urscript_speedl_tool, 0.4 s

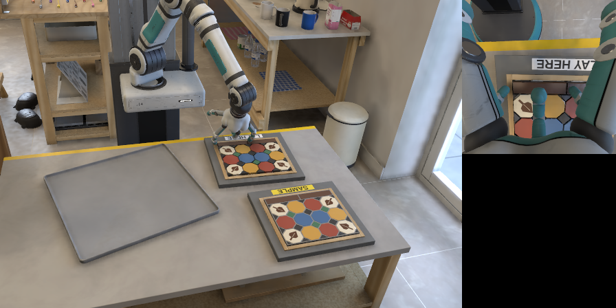R 59 915 1417, -10 91 40, 75 33 -57, 124, tips 0 -119 127, 111 -36 130, 41 57 147, 12 -17 93, -66 -22 147. Base. Camera 969, 4 58 82, 100 -6 0

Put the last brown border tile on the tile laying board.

speedl(in_tool([0.007, -0.015, -0.042, 0.00, 0.00, 0.00]), a=5)
rq_move(56)
set_thumb([0.000, 0.000, 0.000])
set_index([0.000, 0.000, 0.000])
set_middle([0.000, 0.000, 0.000])
set_ring([0.000, 0.000, 0.000])
set_little([0.000, 0.000, 0.000])
set_base([0.000, 0.000, 0.000])
